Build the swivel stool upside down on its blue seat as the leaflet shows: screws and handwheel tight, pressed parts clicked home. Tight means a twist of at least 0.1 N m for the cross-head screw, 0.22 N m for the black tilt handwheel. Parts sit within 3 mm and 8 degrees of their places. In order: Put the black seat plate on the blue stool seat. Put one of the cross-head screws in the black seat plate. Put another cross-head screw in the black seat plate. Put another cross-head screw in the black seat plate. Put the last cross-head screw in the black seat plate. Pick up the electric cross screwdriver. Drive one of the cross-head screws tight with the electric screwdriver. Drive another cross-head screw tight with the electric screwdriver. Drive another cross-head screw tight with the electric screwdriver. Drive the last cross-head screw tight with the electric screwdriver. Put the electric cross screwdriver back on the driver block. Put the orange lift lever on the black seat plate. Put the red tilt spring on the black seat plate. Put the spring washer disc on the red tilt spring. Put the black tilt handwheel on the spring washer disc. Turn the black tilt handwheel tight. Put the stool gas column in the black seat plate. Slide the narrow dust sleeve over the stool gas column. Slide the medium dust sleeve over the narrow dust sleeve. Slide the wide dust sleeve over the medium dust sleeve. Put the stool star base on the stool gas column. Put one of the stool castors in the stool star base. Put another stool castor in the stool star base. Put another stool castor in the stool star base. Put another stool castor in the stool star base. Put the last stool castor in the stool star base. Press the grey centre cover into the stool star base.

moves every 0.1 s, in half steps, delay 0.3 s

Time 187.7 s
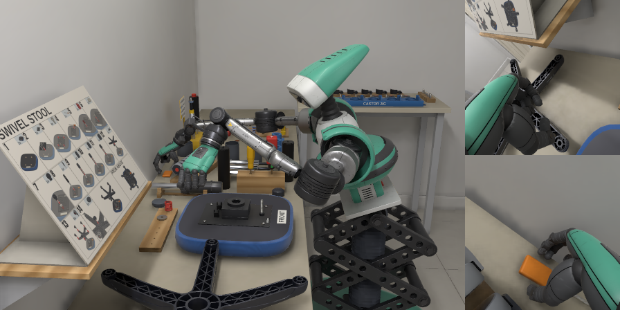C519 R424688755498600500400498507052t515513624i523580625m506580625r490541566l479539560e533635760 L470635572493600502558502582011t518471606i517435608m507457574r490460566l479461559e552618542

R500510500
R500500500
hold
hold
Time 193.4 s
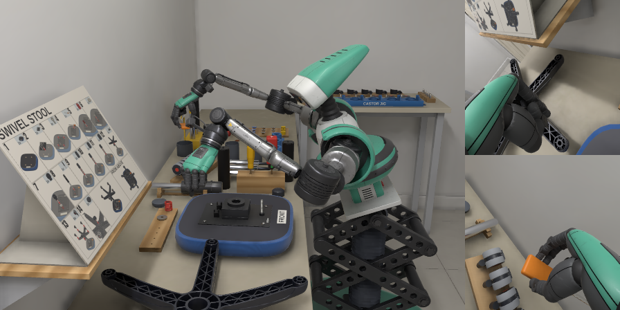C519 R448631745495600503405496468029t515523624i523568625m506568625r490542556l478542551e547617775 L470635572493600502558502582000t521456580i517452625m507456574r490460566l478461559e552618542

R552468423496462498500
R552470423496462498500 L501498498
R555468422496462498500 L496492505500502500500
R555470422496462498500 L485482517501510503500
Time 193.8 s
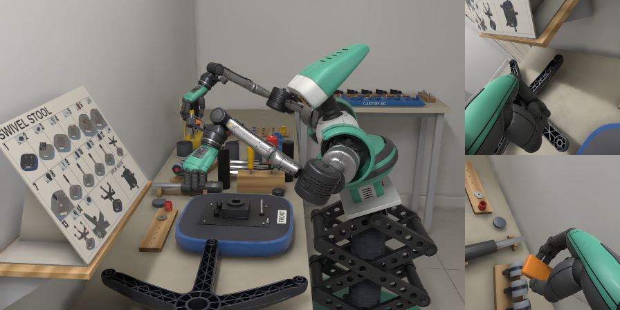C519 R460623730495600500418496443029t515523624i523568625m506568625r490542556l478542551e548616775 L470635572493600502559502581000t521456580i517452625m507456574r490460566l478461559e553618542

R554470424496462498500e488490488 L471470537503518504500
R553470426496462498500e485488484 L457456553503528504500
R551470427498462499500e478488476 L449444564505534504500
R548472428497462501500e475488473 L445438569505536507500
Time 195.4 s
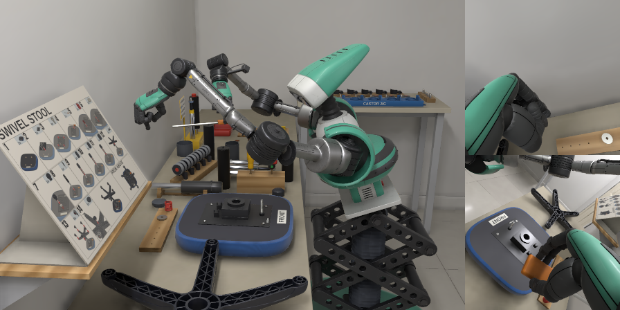C519 R493612679502600493516493402029t515523624i523568625m506568625r490542556l478542551e531614755 L434597617492598519599506512000t521456580i517452625m507456574r490460566l478461559e522601576

R499526484500464500500 L502500532505536509500
R498526486502462501500 L513514524502536510500
R497526483501462503500t503541482m499480492r499501499 L525526517501536512500
R497526483499462502500e488498461 L537536511501536512500
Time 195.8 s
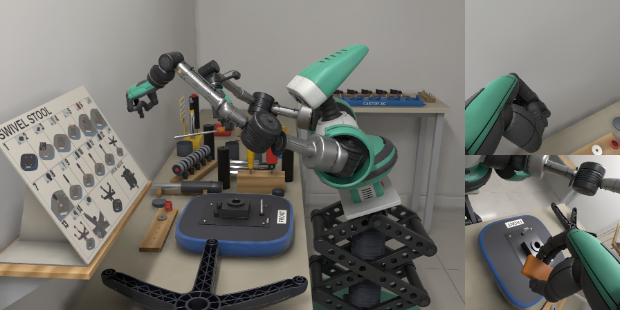C519 R493617675504600494542493410029t515523624i523568625m506568625r490542556l478542551e527616748 L428591628494597524598510484000t521456580i517452625m507456574r490460566l478461559e519597587

R497526483500464500500e492486465 L550548502502536510500
R497526483502464501500e494476466 L562558496502536510500
R499526484501462503500e496474467 L569570491499536511500
R497526483501462503500e498474463 L575576487499538511500
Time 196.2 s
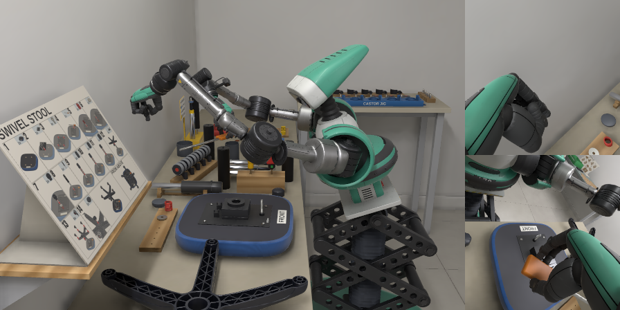C519 R492623672504600495566493425029t515524624i523568625m506568625r490543556l478542551e523617739 L433597632494596526589517458000t521456580i517452625m507456574r490460566l478461559e519605579

R497524483500464500500e498474459 L578576484502538510500
R499526484500464500500e498472457 L580580485500536509500
R499526484501462503500e504458455 L578580484500536509500
R498526486501462503500e512446452 L578578484500538509500
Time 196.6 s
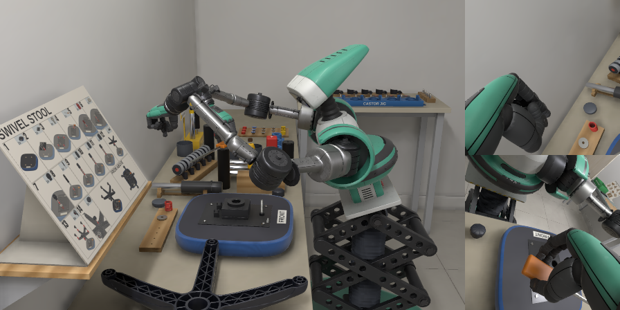C519 R491629668505600497584494446029t514524624i523568625m505568625r490543556l478542551e523612731 L447611631492596528573524436000t521456580i517452625m507456574r490460566l478461559e526618563

R497536488499466502500e507460452 L578580484500538509500
R496554489498470504500e499496469 L578582486500536509500
R497574492498476504500e495524491 L576580485500536509500
R502588496497486505500e490532511 L575576487498536508500
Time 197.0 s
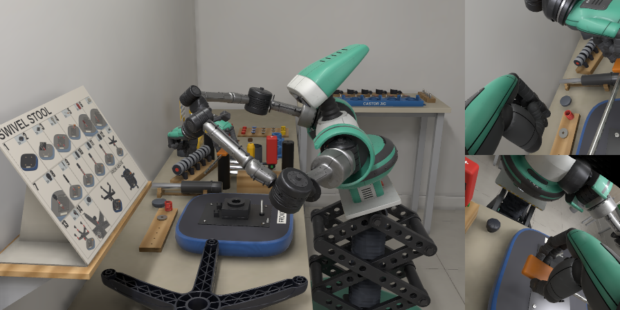C519 R491635665506600499596494472029t514524624i523568625m505568625r490543556l478542551e523603722 L464628628493595530551529419000t521456580i517452625m507456574r490460566l478461559e539629550

R502588501497494505500e490534520 L562572490499530506500
R499572502e495526515 L544564492500520504500
R500556500e496520505 L525554494499512502500
R503542499 L511544496
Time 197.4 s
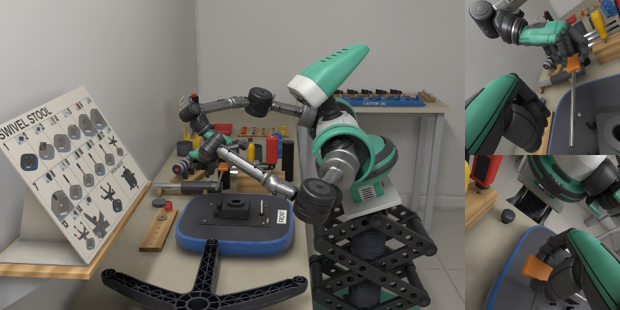C519 R490651663504600499599496489029t514524624i523568625m505568625r490543556l478542551e523606719 L480645625494595532525532409000t521456580i517452625m507456574r490460566l478461559e553632542

R502524501499498502500 L503528499
R502512501
L500502500
R500498500
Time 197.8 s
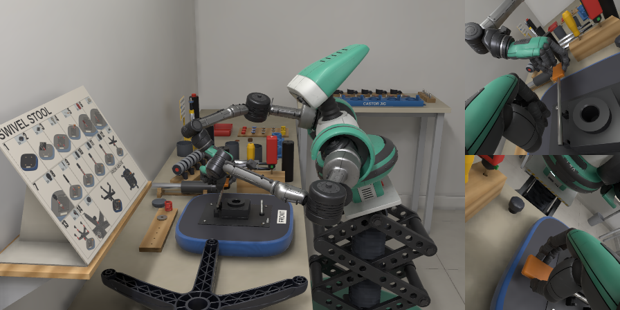C519 R490664663502600498599498489029t514524624i523568625m505568625r490543556l478542551e522611721 L486657624495595532515533407000t521456580i517452625m507456574r490460566l478461559e558631540

hold
R500500500500502500500 L502502501
R500502500500504500500 L500506500
R500504500498506499500 L500510500500502500500
R498504499498506499500 L499510502
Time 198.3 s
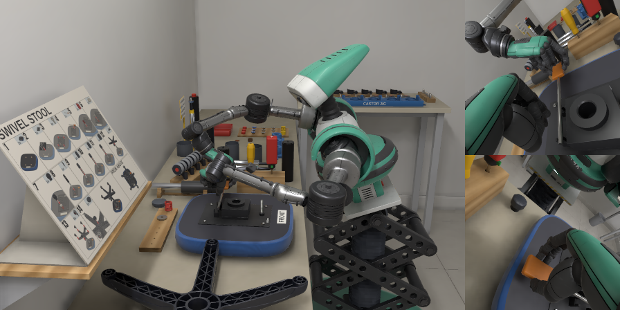C519 R490665663502600498600498490029t514524624i523568625m505568625r490543556l478542551e521612721 L486658624495595532515532407000t521456580i517452625m507456574r490460566l478461559e558632540

R498504499 L499510502500502500500
R500506500500502500500 L500510500
R502508501 L500510500
R502508501 L500510500500502500500
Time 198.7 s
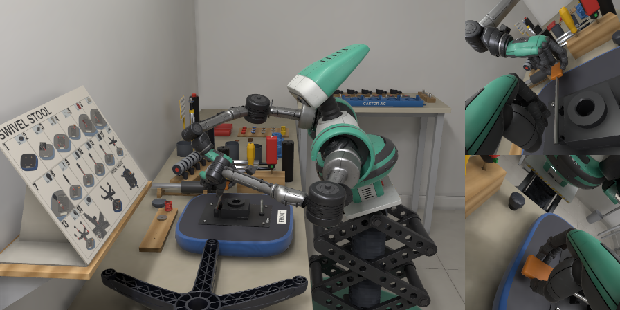C519 R490666663502600497599498487029t514524624i523568625m505568625r490543556l478542551e521613722 L486660624495595532514533406000t521456580i517452625m507456574r490460566l478461559e558632540

R500506500 L500510500
L500510500
L498508499
hold
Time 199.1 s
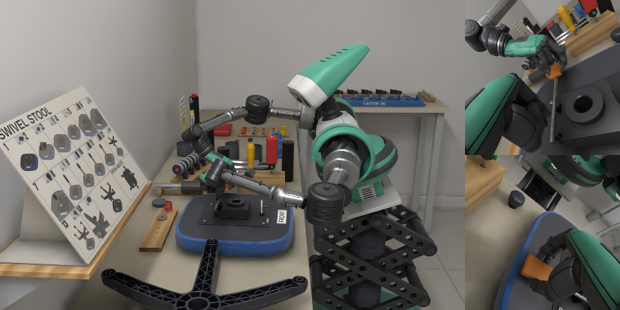C519 R490668663502600497599497486029t514524624i523568625m505568625r490543556l478542551e521613722 L486663624496595532513533406000t521456580i517452625m507456574r490460566l478461559e558633540

hold
hold
R502492501 L499494502499502502500
R500486500 L497492501
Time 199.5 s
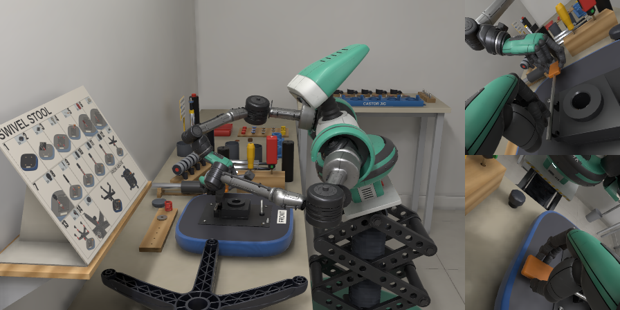C519 R490669663502600497599497486029t514524624i523568625m505568625r490543556l478542551e521614722 L485664624496595532513533406000t521456580i517452625m507456574r490460566l478461559e557633540

R501486498500498500500 L499494502
R501490494502496501500
R500492491502496501500 L500498500
R501496489502496501500 L500498500
R501502494
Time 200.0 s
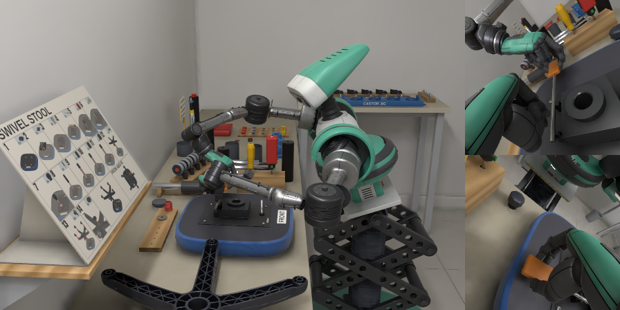C519 R490667663502600497599497486029t514524624i523568625m505568625r490543556l478542551e521613721 L485663624495595532512532406000t521456580i517452625m507456574r490460566l478461559e557634541

R501506498t505540483m500479491
R500508500
R500508500
hold
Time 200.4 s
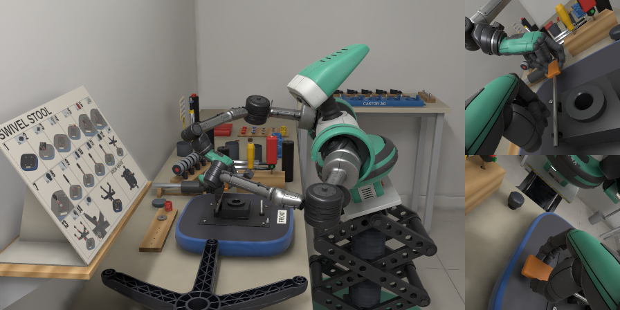C519 R490666661502600498599498489029t514524624i523568625m505568625r490543556l478542551e521613719 L485663624495595532512532406000t521456580i517452625m507456574r490460566l478461559e557634541

hold
hold
L503502499
L503506499
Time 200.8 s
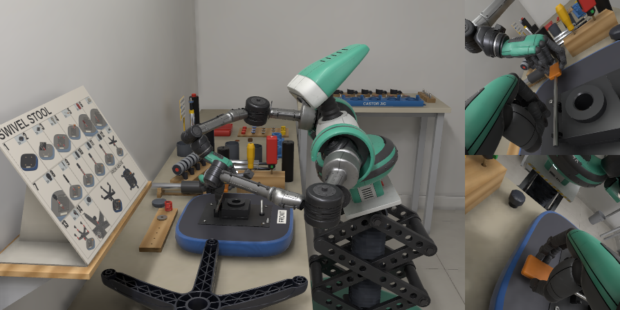C519 R490668661502600498599498489029t515524624i523568625m506568625r490543556l478542551e521614719 L485663624495595532512532406000t521456580i517452625m507456574r490460566l478461559e557634541

L505508498
L505508498501498498500
L504508500
L502508501500500500500
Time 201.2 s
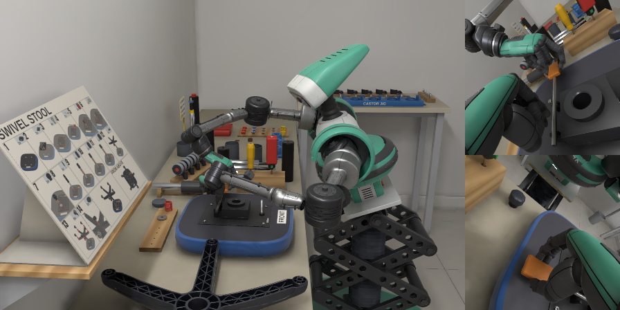C519 R490668661502600498599498489029t515524624i523568625m506568625r490543556l478542551e521614719 L485664624496595532511532406000t521456580i517452625m507456574r490460566l478461559e557634541

L500510500
L500512500
L500516500
L500522500
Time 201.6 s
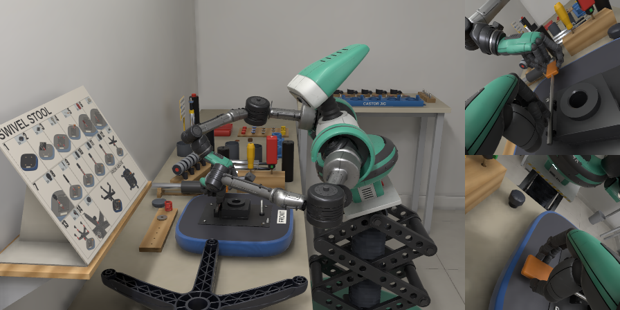C519 R490668661502600498599498489029t515524624i523568625m506568625r490543556l478542551e521614719 L486666624496594532512533406000t521456580i517452625m507456574r490460566l478461559e558633540

L500526500
L500530500
L500534500
L500540500
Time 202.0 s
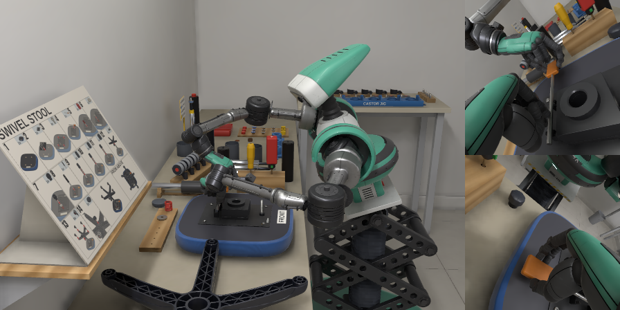C519 R490668661501600498599498489029t515524624i523568625m506568625r490543556l478542551e521614719 L486666624495594533512534407000t521456580i517452625m507456574r490460566l478461559e558634540

L500544500
R496502500 L496502500498500499500
L497502501
L498504504498500499500i500503499
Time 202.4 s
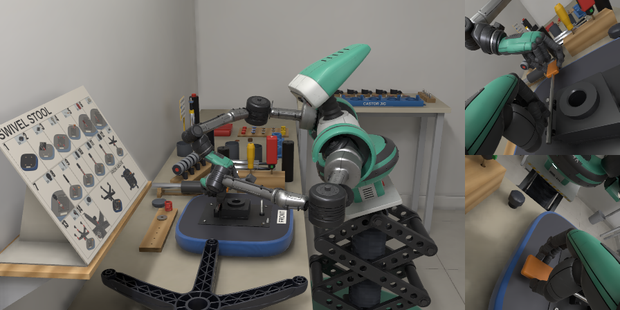C519 R490667661501600498599498489029t515523624i523568625m506568625r490543556l478542551e521614718 L486666624495594534512535407000t521456580i517451625m507456574r490460566l478461559e558634540

hold
hold
hold
L504492502498502499500
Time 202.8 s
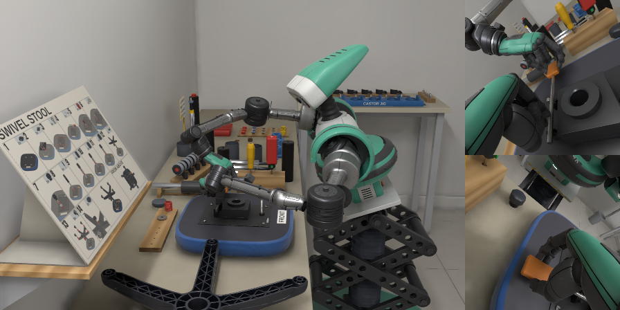C519 R489668661502600498599498489029t515523624i523568625m507568625r490543556l478542551e521614719 L485666624495594533512534407000t521456580i517452625m507456574r490460566l478461559e558634540

L504480502
L502474501
Rt506541483 L502476501i500499500
L502484501
